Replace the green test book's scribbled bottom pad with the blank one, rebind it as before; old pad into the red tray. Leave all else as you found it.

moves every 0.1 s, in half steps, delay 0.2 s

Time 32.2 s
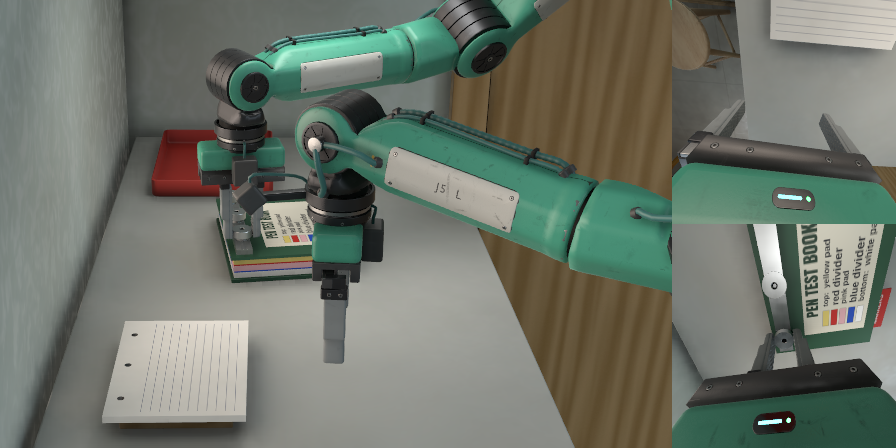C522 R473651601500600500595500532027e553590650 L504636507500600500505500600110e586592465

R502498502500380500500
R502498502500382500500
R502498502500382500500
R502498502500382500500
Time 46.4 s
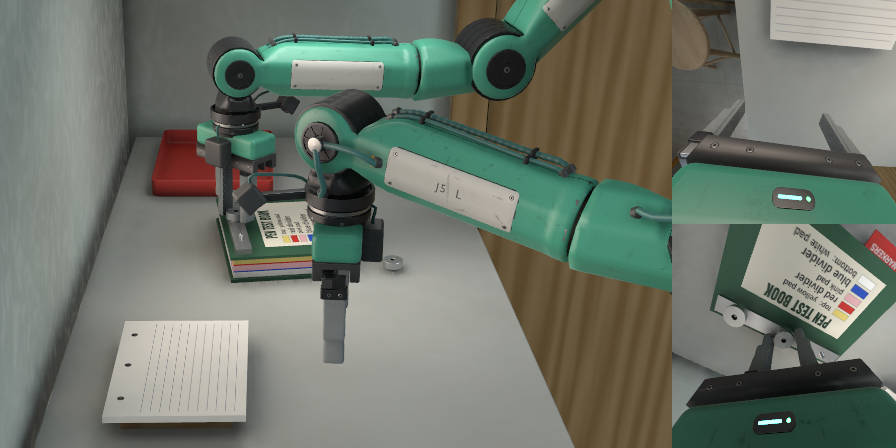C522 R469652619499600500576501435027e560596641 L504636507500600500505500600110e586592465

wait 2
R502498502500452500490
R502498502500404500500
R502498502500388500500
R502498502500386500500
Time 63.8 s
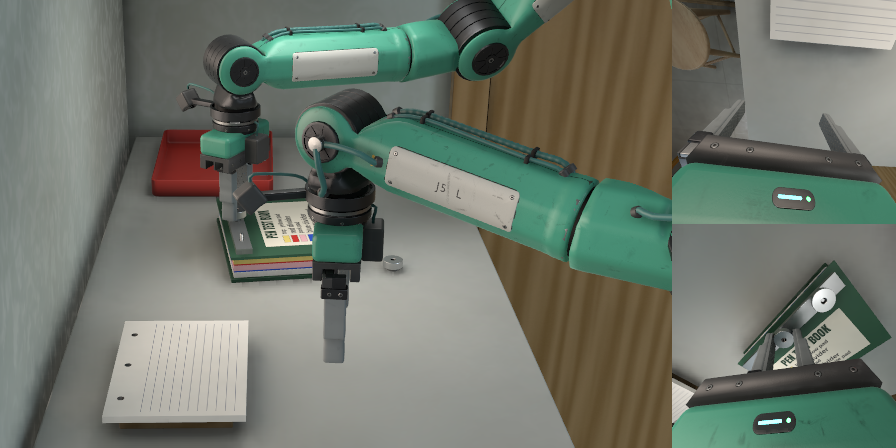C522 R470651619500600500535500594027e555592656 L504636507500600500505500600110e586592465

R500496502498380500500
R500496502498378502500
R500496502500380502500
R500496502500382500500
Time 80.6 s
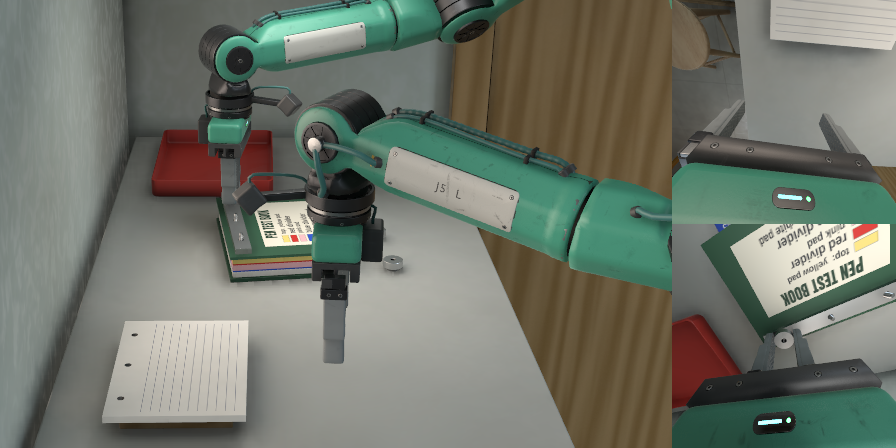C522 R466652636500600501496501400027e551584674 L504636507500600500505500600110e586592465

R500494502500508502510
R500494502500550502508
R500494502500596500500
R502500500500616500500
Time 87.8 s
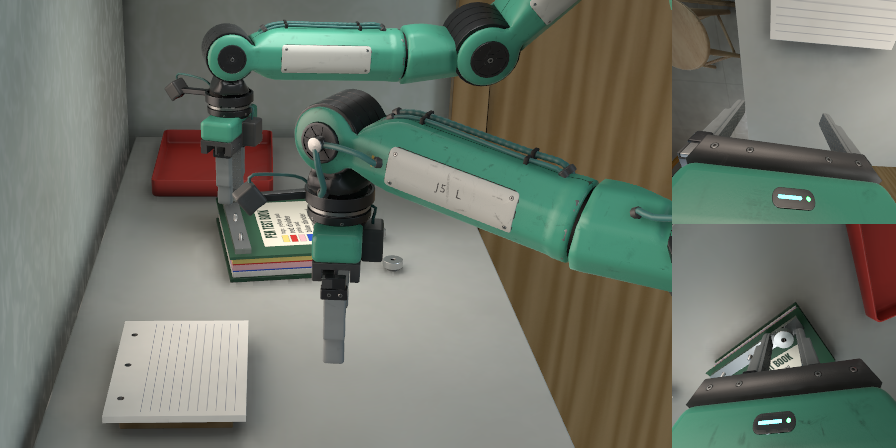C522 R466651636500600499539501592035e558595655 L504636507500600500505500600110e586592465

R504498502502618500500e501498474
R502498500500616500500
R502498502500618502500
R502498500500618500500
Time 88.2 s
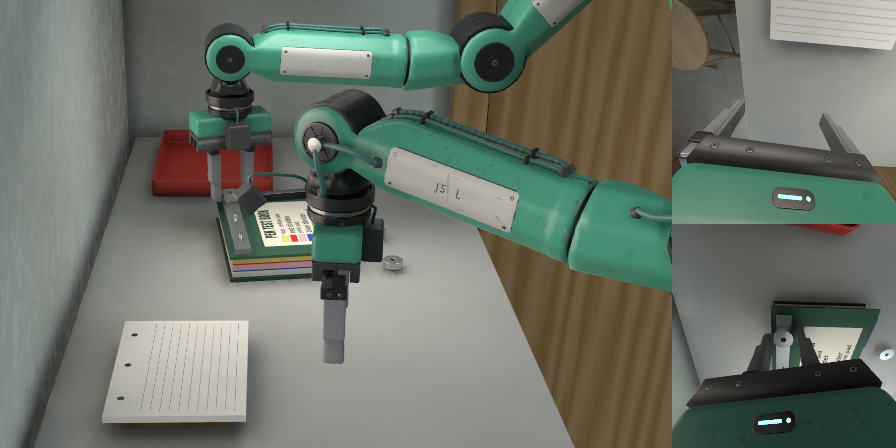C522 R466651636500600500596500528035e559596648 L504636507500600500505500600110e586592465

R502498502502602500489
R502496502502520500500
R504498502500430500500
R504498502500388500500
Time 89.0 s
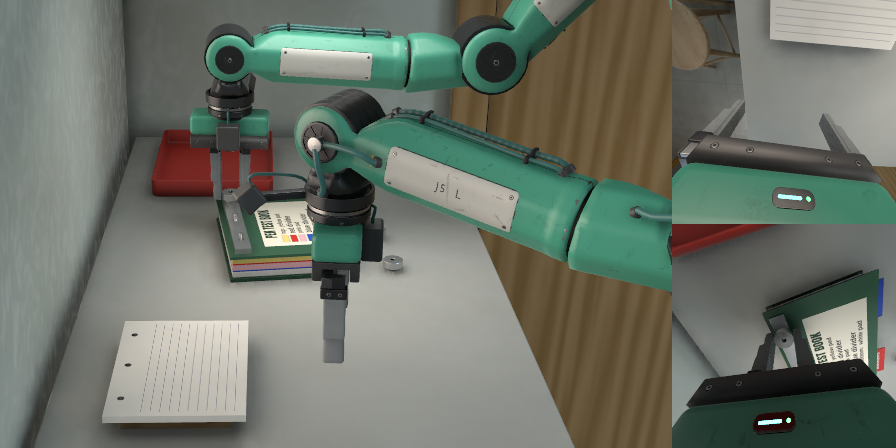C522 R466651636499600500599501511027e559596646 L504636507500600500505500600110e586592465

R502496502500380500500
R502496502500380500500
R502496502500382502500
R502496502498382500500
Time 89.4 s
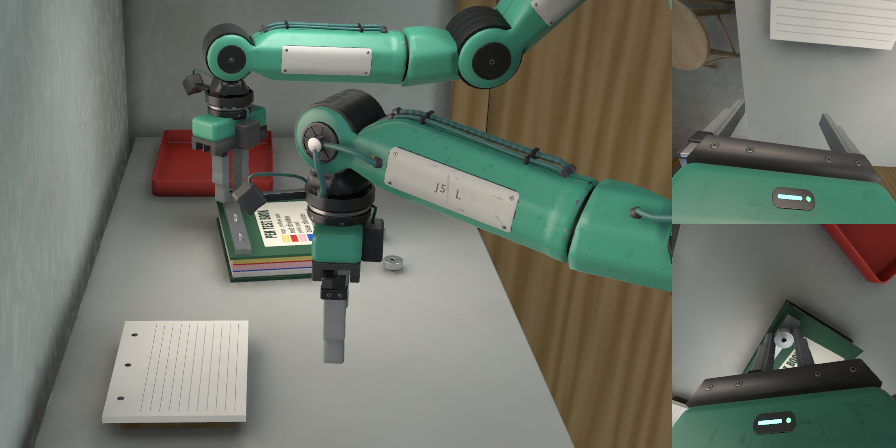C522 R466651636500600499553500585027e558595654 L504636507500600500505500600110e586592465

R502496502500382500500
R502496502500380502500
R502496502500382500500
R502496502500382500500
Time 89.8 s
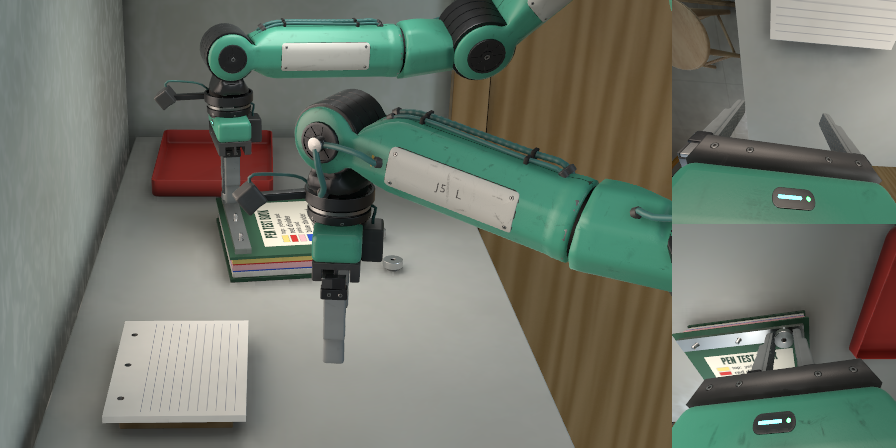C522 R466651636501600500467501594027e556593660 L504636507500600500505500600110e586592465

R502496502500380500500
R502496502500382500500
R502496502498382500500
R502496502498380500500
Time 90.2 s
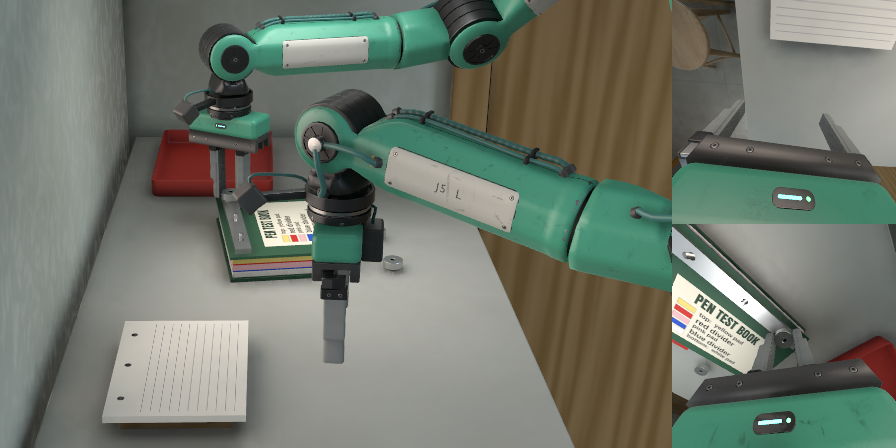C522 R466651636501600500410501543027e554590666 L504636507500600500505500600110e586592465

R502496502500382500500
R502496502500382502500
R500494502500380502500
R500494502500382500500
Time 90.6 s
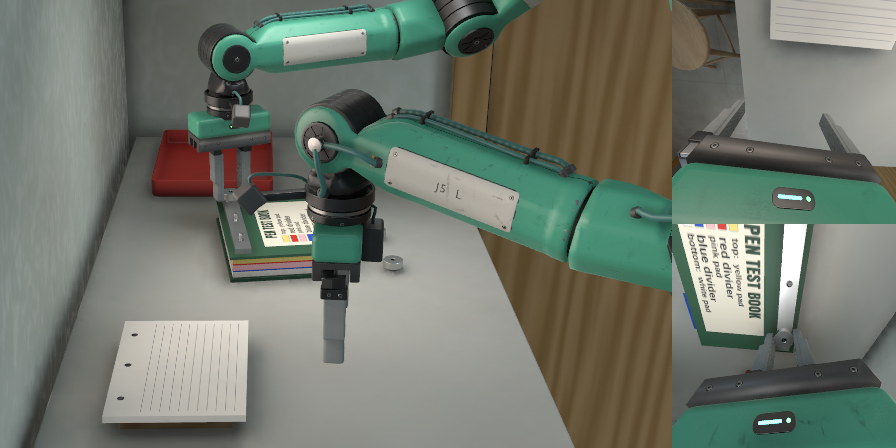C522 R466651636501600500416501446027e552587670 L504636507500600500505500600110e586592465

R500494502500390502500
R502494502500432502500
R502496502500474500500
hold
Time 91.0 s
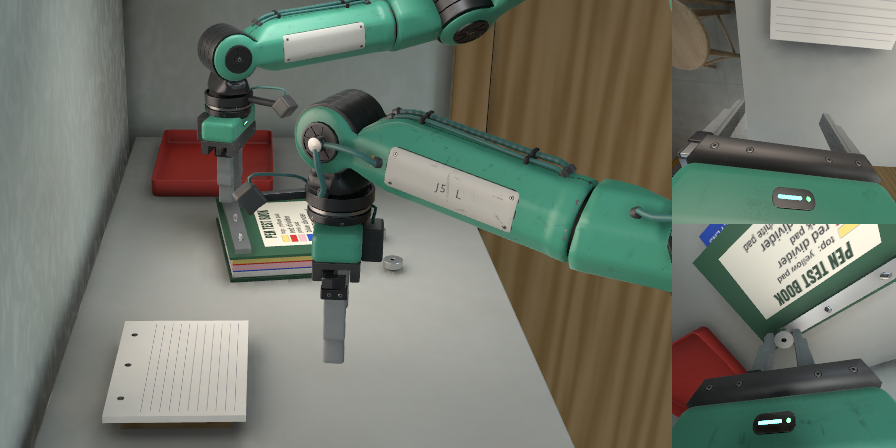C522 R466651636500600501487501401027e551584674 L504636507500600500505500600110e586592465

hold
R502496502500550500510
R502496502500600500508
R504496502500618500500
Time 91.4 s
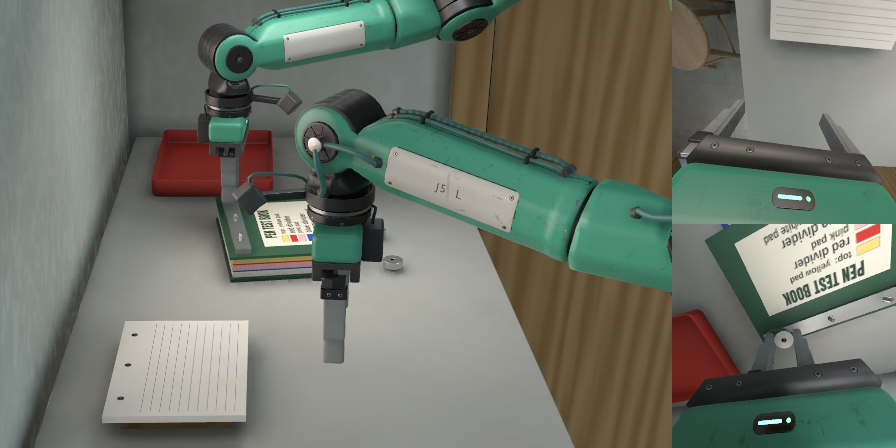C522 R466651636500600501498501400027e550583675 L504636507500600500505500600110e586592465

R504500502500620500500
R504500500500618500500
R504498502502616500500
R504500502502620500500
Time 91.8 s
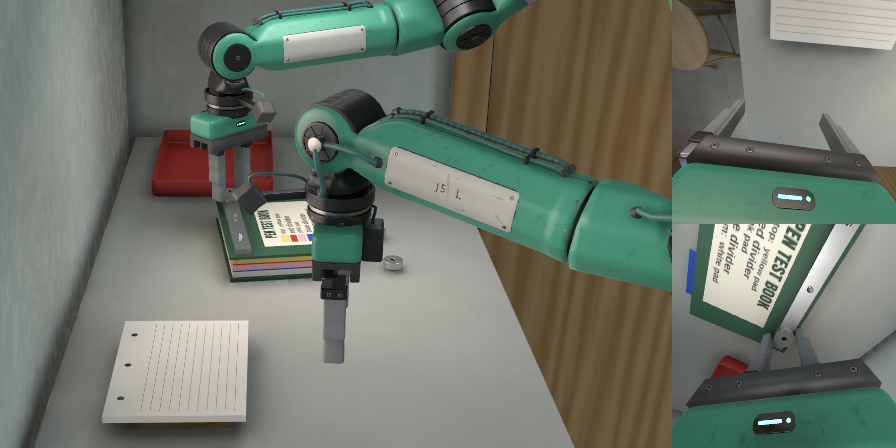C522 R466651636500600500425500434035e552587671 L504636507500600500505500600110e586592465

R502498500500618500500
R504498502500618500500
R504500500500618500500
R502500502500618500500
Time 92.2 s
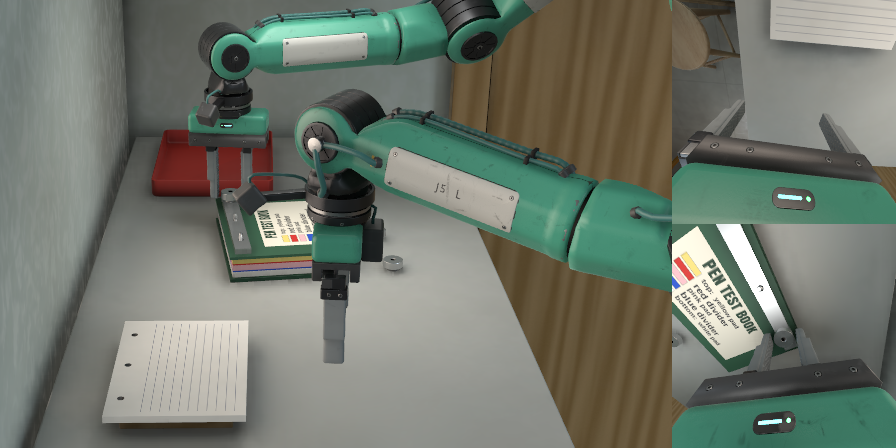C522 R466651636501600500400501506035e554590667 L504636507500600500505500600110e586592465

R502498500500618500500e501504476
R504498502500618500500
R504498502500620500500
R502498500500618500500
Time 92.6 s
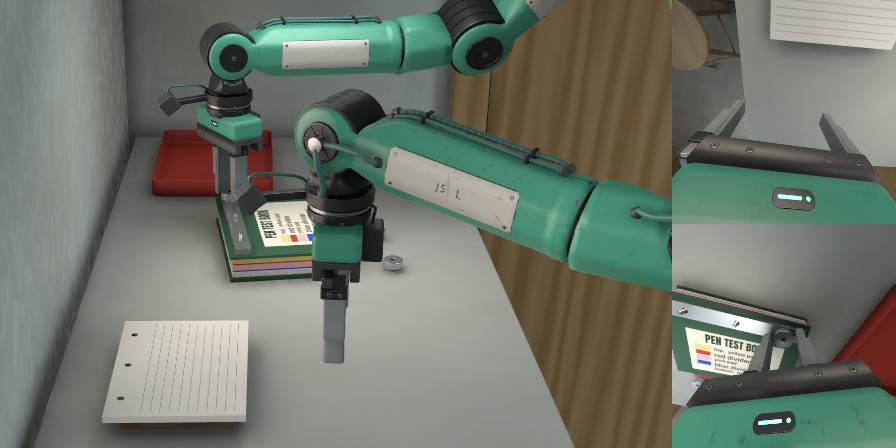C522 R466651636501600499451501587035e556593662 L504636507500600500505500600110e586592465

R502498500500618500500
R502498500500618500500
R502498502502618500500
R504498502502620500500
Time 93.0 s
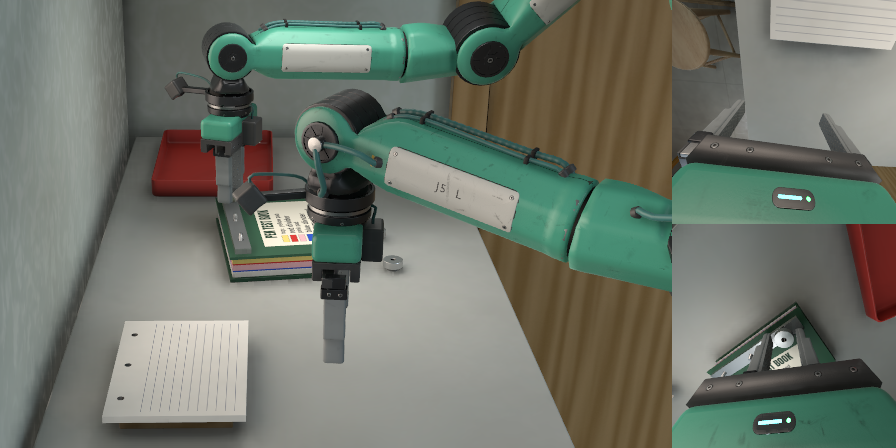C522 R466651636500600499538501592035e558595656 L504636507500600500505500600110e586592465

R504500502500618500500
R502498502500618500500
R502498502500618500500
R502498500500618500500
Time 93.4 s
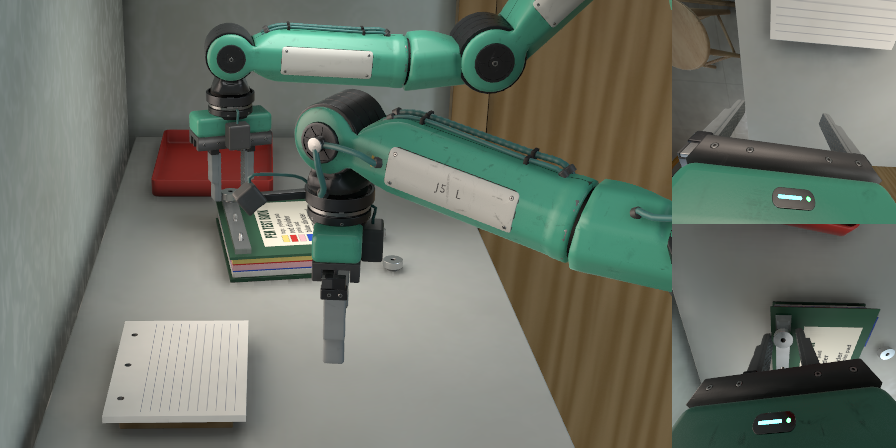C522 R466651636500600500596501527035e559596648 L504636507500600500505500600110e586592465

R504498500502602500490
R502496502502518500500e496494502
R502498502500430500500
R502498504500388502496
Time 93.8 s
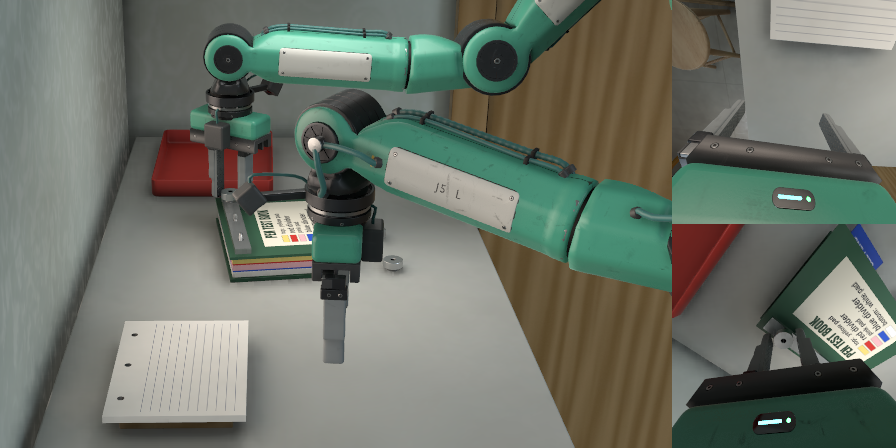C522 R466651636500600500588500453035e560596640 L504636507500600500505500600110e586592465

R502496504500380502500
R502496504500380500500
R502496504500380500500
R502496504500380500500
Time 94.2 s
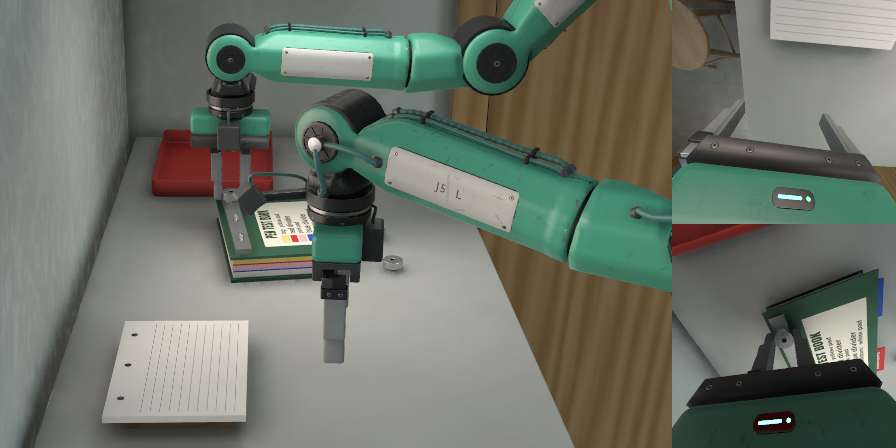C522 R466651636499600500599501511027e559596647 L504636507500600500505500600110e586592465

R502496504500380500500
R502496504500380500500
R502496504500380500500e485482536
R502496504500380500500
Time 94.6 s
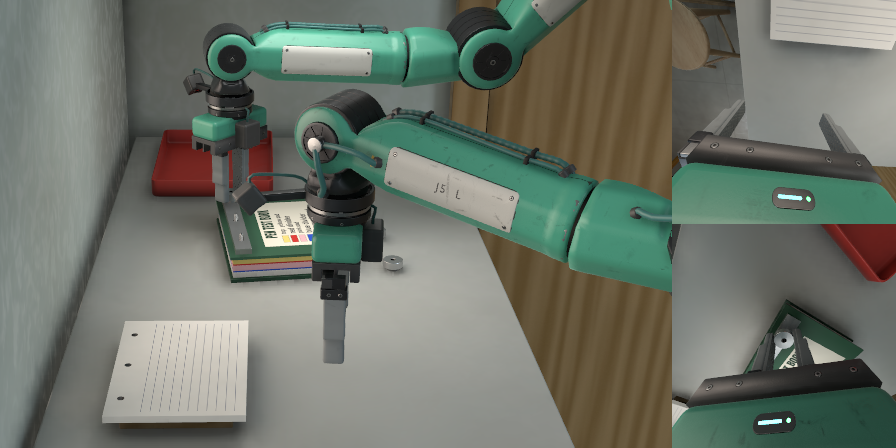C522 R466651636500600499553501585027e558595654 L504636507500600500505500600110e586592465

R502496504500382500500
R502496504500380500500
R502496504500380500500
R502496504500382500500
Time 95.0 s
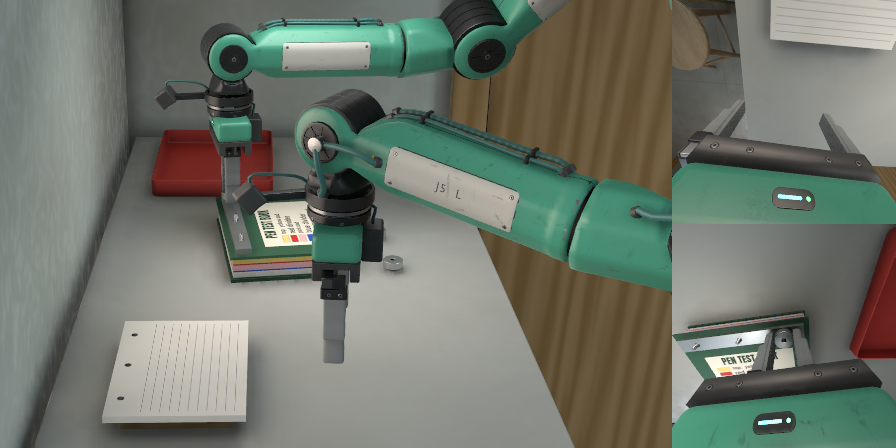C522 R466651636501600500467500595027e556593661 L504636507500600500505500600110e586592465

R502496504500380500500
R502494504500380500500
R500494504500380500500
R500494504500382500500
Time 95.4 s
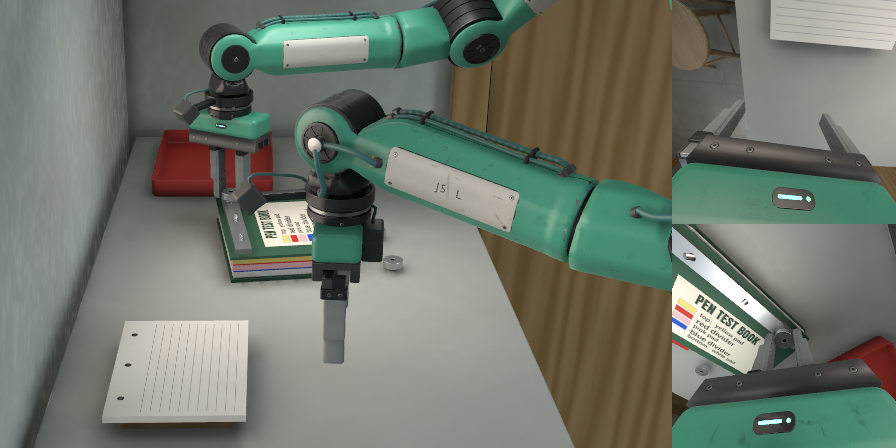C522 R466651636501600500410501543027e554590666 L504636507500600500505500600110e586592465

R500494504500382500500
R500494504500380500500
R502494504500380500500
R502494504500380502500
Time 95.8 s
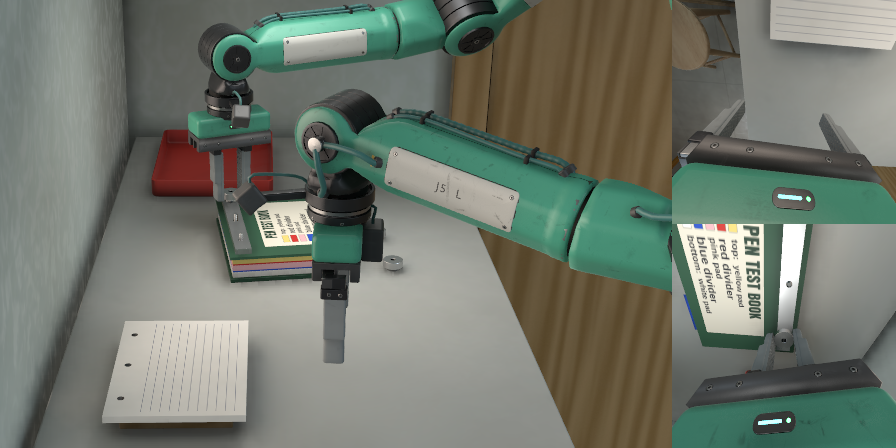C522 R466651636501600501415501447027e552587671 L504636507500600500505500600110e586592465

R502494504500390502500
R502494504500432500500
R500494504500476500500
hold
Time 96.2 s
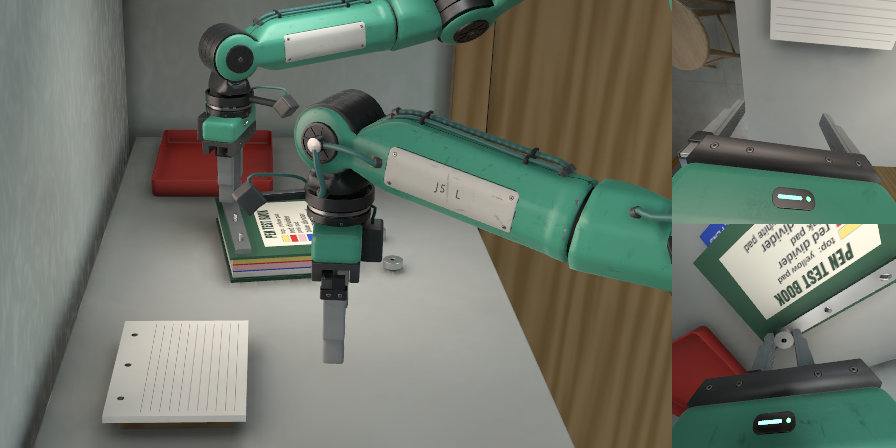C522 R466651636500600501487501401027e551584675 L504636507500600500505500600110e586592465

hold
R502494504500550500510
R502494504500600500508
R502496502500618502500
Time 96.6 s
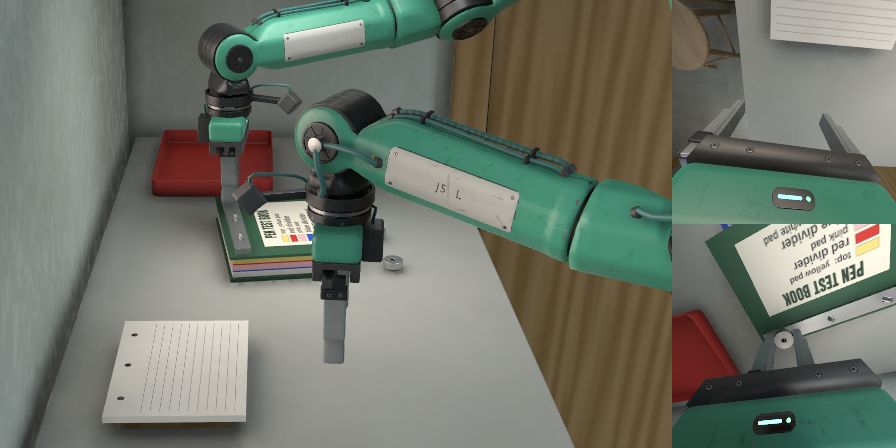C522 R466651636500600501498501400027e550583675 L504636507500600500505500600110e586592465

R504500500500620500500
R504500500500620500500
R504498500502618500500
R504500502500618500500
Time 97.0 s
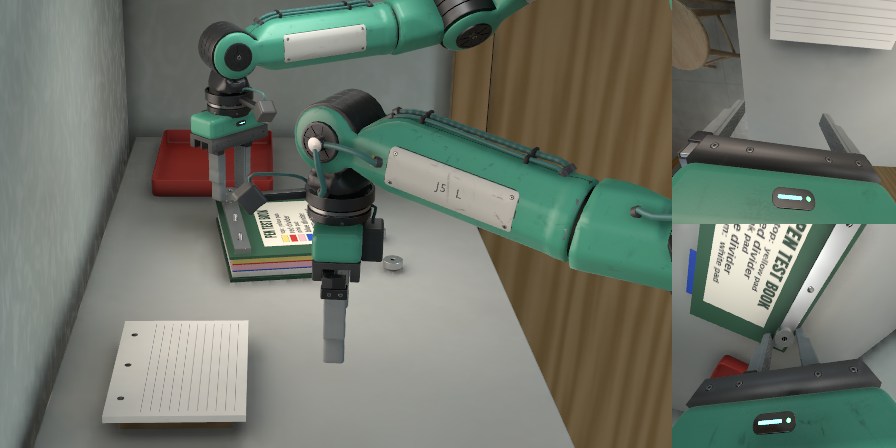C522 R466651636500600500425500433035e552586672 L504636507500600500505500600110e586592465

R502498500500618500500
R504498502500618500500
R504500500500620500500
R502500502500620500500
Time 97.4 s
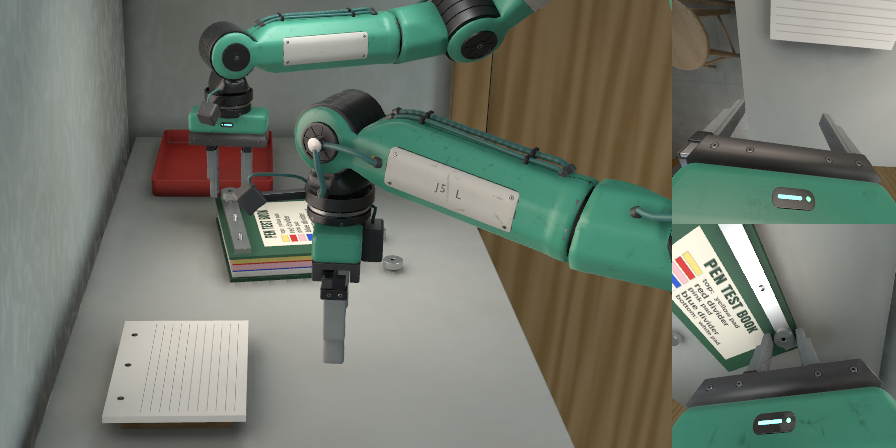C522 R466651636501600500401500516035e554590667 L504636507500600500505500600110e586592465

R502498502500618500500
R504498500500618500500
R502498500500618500500
R502498502500618500500
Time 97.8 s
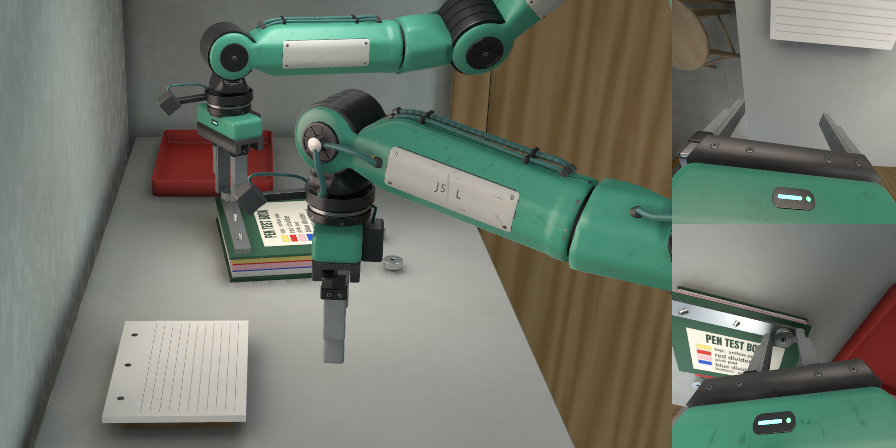C522 R466651636500600500442501582035e556593662 L504636507500600500505500600110e586592465

R504498502500618500500
R504498502500618500500e499502474
R502498500500620500500
R502498502500618500500
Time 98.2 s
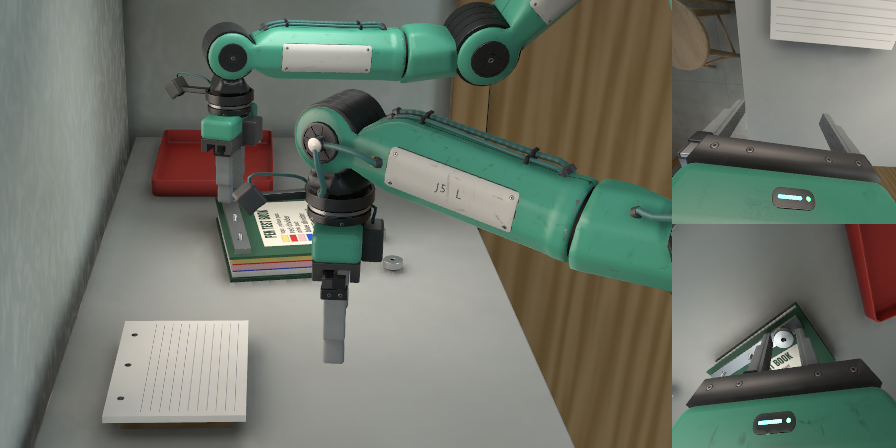C522 R466651636500600499527501596035e558595655 L504636507500600500505500600110e586592465

R504500500500618500500
R502498502500618500500
R502498502500618500500
R502498500502618500500
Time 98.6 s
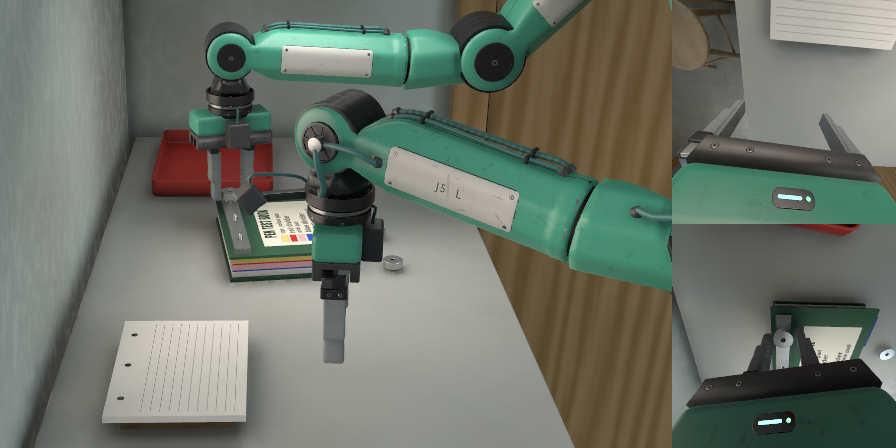C522 R466651636500600499593501538035e559596648 L504636507500600500505500600110e586592465

R504498500502602500490
R502496502500518500500
R502498502500428500500e493498528
R502498502500388500496
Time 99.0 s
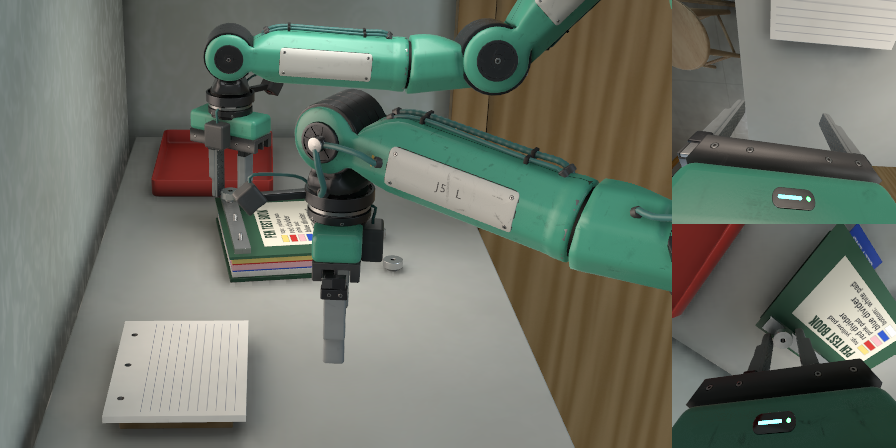C522 R466651636499600500584501446027e560596641 L504636507500600500505500600110e586592465

R502498502500380500496
R502496502500380502500
R502496502498380500500
R500496502500382500500
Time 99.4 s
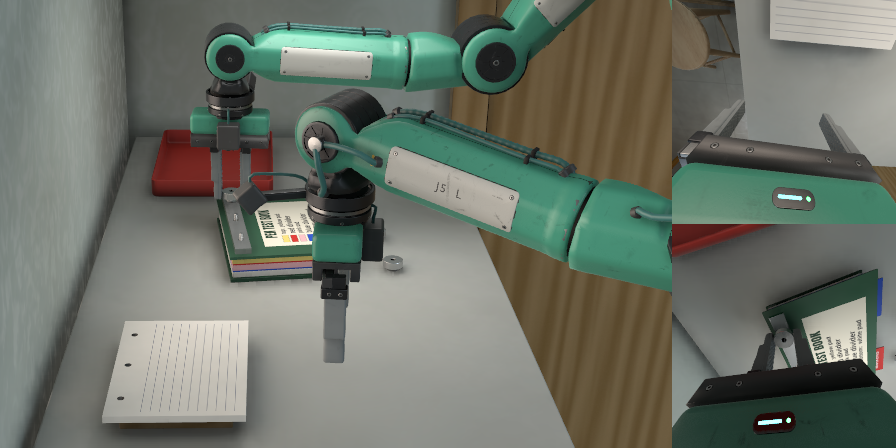C522 R466651636500600500599500511027e559596647 L504636507500600500505500600110e586592465

R500496504500382502500
R502496504498382502500
R502496504500380500500
R500496504500380500500
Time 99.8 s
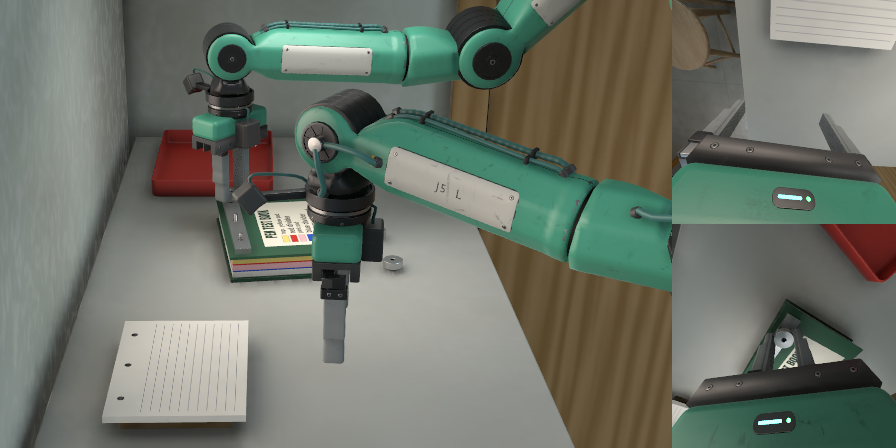C522 R466651636500600499553500585027e558595654 L504636507500600500505500600110e586592465

R500496502500382500500
R500496502500382502500
R502496502500382502500
R502496502500380500500
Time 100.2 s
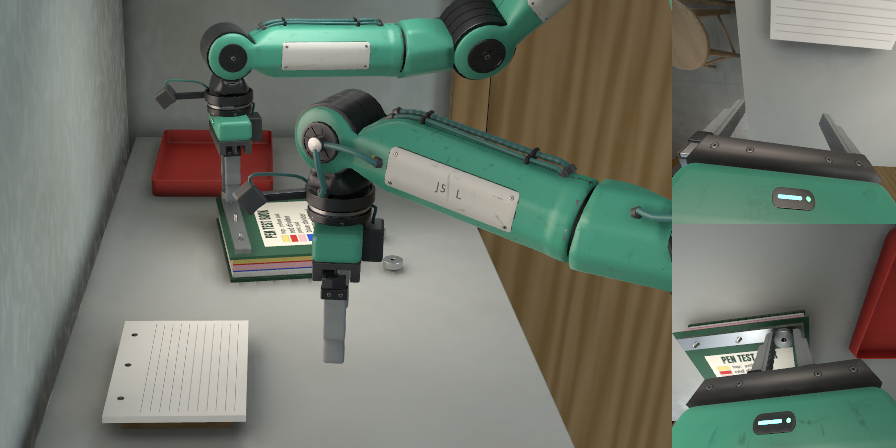C522 R466651636501600500477501597027e556593660 L504636507500600500505500600110e586592465

R502496502500382500500
R502496502500382500500
R502496502500380500500
R502494502498380500500
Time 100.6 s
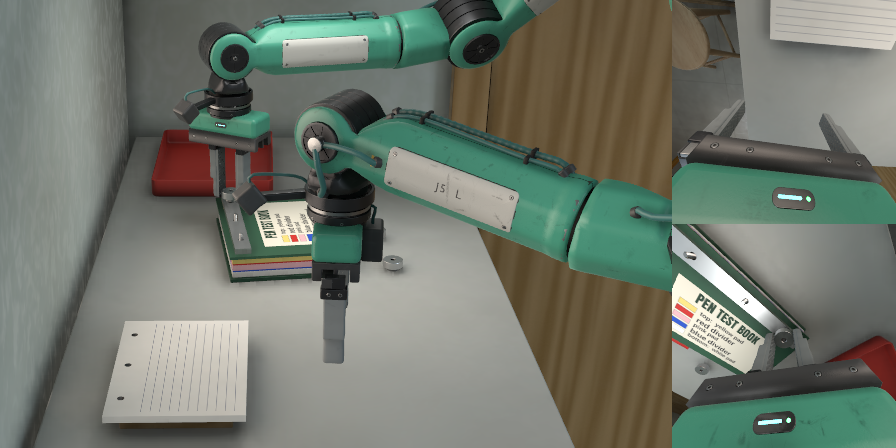C522 R466651636501600500406501533027e554590666 L504636507500600500505500600110e586592465

R502494502498382500500
R502494502500382502500
R502494502500382502500
R502494504500380500500
